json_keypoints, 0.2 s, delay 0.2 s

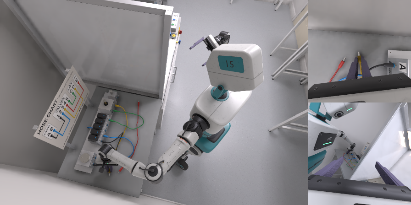R 341 -171 353, 11 99 -7, 92 -8 39, 128. L 292 718 17, -14 27 -95, 74 67 8, 12. Base. Camera 8 609 1243, 30 -33 -89, -72 -69 1
{"right": {"points": [327.0, -290.3, 361.8, 272.8, -165.6, 324.5, 408.6, -177.2, 382.3]}, "left": {"points": [308.7, 685.7, 131.3, 303.7, 728.9, 18.3, 279.9, 707.2, 15.7]}, "base": [0.0, 0.0, 0.000]}

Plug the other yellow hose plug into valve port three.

{"left": {"points": [292.0, 667.4, 156.4, 287.0, 707.1, 42.8, 270.4, 695.4, 41.3]}}
